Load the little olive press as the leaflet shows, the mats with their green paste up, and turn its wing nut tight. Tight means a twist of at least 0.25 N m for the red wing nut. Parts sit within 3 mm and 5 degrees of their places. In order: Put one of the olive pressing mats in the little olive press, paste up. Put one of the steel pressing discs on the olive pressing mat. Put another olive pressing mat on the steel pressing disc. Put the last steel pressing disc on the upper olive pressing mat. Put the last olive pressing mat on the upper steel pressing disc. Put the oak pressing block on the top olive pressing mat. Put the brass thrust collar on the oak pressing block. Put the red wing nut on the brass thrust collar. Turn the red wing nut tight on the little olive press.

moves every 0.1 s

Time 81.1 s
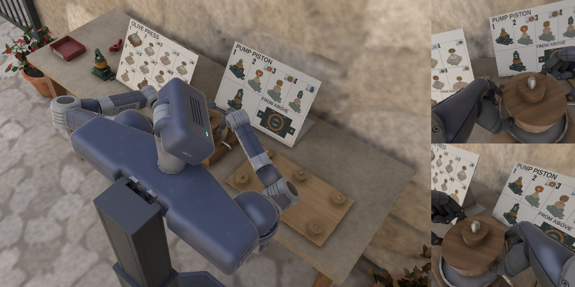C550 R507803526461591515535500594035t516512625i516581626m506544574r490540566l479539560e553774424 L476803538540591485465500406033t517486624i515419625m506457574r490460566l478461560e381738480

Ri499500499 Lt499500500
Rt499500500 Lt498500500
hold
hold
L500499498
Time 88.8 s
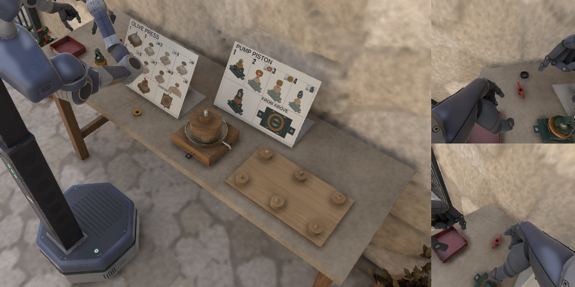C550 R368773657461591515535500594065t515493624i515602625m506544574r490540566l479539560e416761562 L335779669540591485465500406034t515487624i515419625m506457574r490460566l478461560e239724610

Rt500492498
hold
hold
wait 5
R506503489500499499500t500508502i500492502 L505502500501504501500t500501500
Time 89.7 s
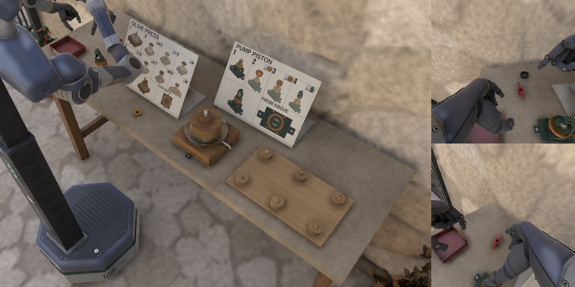C550 R368773656461591515535500594071t515488623i515605624m506544574r490540566l479539560e416761562 L335780669539591485465500406034t515487624i515419625m506457574r490460566l478461560e239724610

R512507478t500516501i500483500 L510506502503509501500
R518512467500498498500t500516498i500484497 L516510504504513502500
R522515460499497497500t500512494i500488491 L520512506505516503500
R524516456499496497500t501511487i501489484e520522466 L521514506506518503500
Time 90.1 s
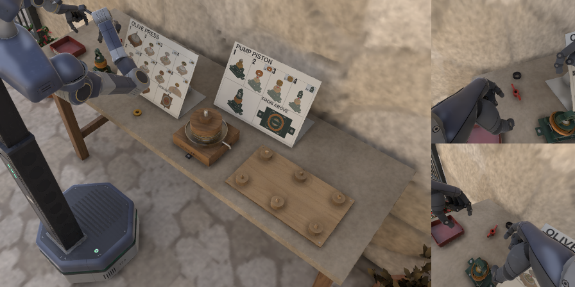C550 R375778644463592513532499595044t515506621i515586621m506544574r490540566l479539560e422769553 L341784671534593483449503414035t515488624i515419625m506457574r490460566l478461560e243729616

R525517455499496497500t502511491i501494496e519521463 L520514506506519503500
R524517455498496497500t500511498i501491498m500500498r500501498l500500498 L520513507506518503500
R524517455498496497500t500502494i500499495m499500500r500501500l500500499 L520513507506518503500
R524517455499496496500t499503496i500497497m500500499r500500499 L520514506506518503500e523516519
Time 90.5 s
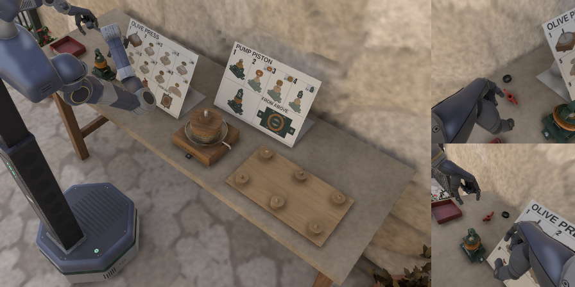C550 R387787623467594510527499596027t516518611i516576610m506543573r490541565l478539559e429779535 L351791675524596483425507435035t515488624i515419625m506457574r490460566l478461560e251738625

R524517455499496496500t500509495i501492498m500500498r500500498l500500498 L521514506506518503500e524515518
R525518455498496497500t500497501i500501500m500500501r500500501l500500501 L521513506506518503500e525514517
R525518455498496497500t500501500i500498497m500500499r500500499l501500499 L521513506506518503500e528514517
R525518455498496496500t500493498i499507497m500500502r500500502l501500502 L520514506506518503500e529512516
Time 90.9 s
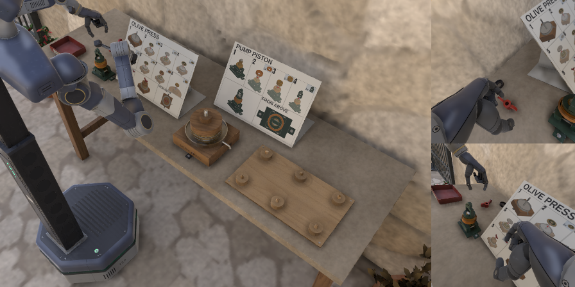C550 R398794604472596508521498598024t516520610i516573608m506544573r490541565l479539558e427789515 L360798678515598486409508459035t515488624i515419625m506457574r490460566l478461560e262744632

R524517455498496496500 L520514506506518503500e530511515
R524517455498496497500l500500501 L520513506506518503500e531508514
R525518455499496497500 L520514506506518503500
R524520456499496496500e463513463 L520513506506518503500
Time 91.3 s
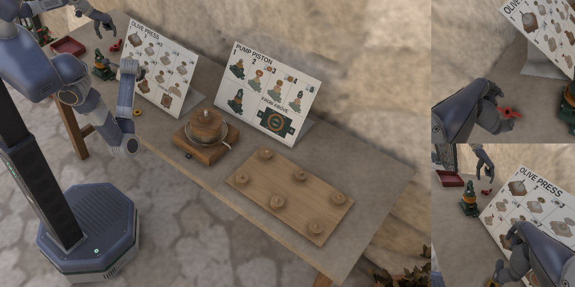C550 R408801588476597506517498599030t516515607i516578607m506543574r490541566l479539560e415797495 L367803681508599490402506482035t515488624i515419625m506457574r490460566l478461560e275748638

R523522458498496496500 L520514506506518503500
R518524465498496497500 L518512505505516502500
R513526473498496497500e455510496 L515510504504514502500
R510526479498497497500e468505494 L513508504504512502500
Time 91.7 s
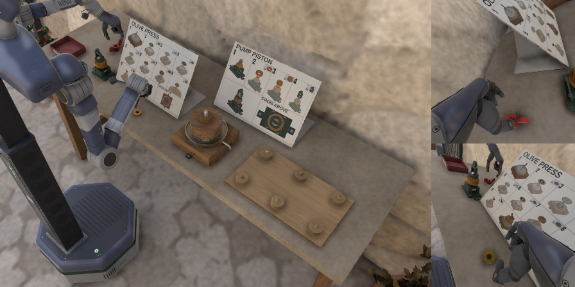C550 R416811573480598503512499599031t516515607i516578607m506543574r490541566l479539560e396802487 L375809684503600496400503507035t515488624i515419625m506457574r490460566l478461560e289750642

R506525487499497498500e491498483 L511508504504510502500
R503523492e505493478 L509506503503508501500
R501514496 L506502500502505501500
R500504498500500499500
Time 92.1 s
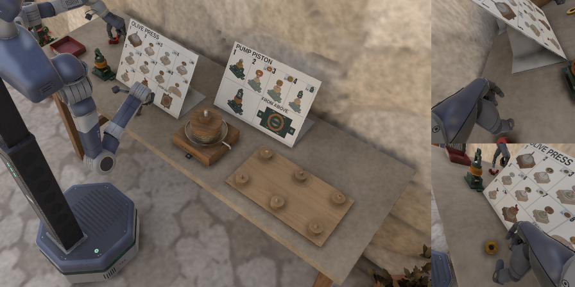C550 R418820570482598502509500600031t516515607i516578607m506543574r490541566l479539560e394800480 L379812686500600500402500519035t515488624i515419625m506457574r490460566l478461560e298750643

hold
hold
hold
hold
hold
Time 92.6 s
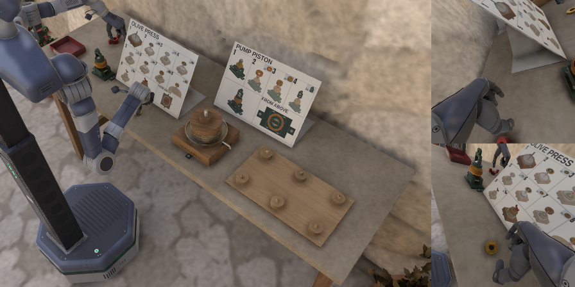C550 R418820570483599502509500600031t516515607i516578607m506543574r490541566l479539560e394800480 L379812686500600500402500519035t515488624i515419625m506457574r490460566l478461560e298750643

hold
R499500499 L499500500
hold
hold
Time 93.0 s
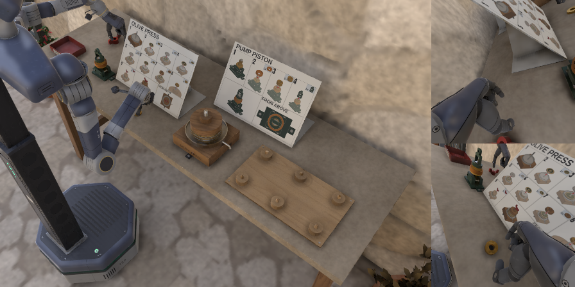C550 R418820570483598502509500600031t516515607i516578607m506543574r490541566l479539560e394800480 L378812686500600500402500519035t515488624i515419625m506457574r490460566l478461560e298750643

R499501499 L499499500
R496505501e507498495 L496499506502498499500
R493509503e513494491 L491499514504496499500
R491511505e514493490 L484500524507493499500
